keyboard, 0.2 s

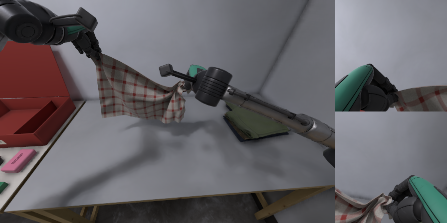R 69 227 423, -19 82 54, 27 -49 83, 0, tips 16 47 121, 20 61 127, 2 57 126, -13 50 122, -27 51 109. L -225 113 423, -1 85 53, 2 53 -85, 0, tips 16 -42 124, 22 -51 126, 4 -44 124, -12 -47 122, -28 -49 109. Base. Head 0 30. Camera 511, 0 64 77, 100 0 0

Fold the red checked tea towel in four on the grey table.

R> a8 f10 w1 i1 e3 j6 L> d6 r23 w3 i1
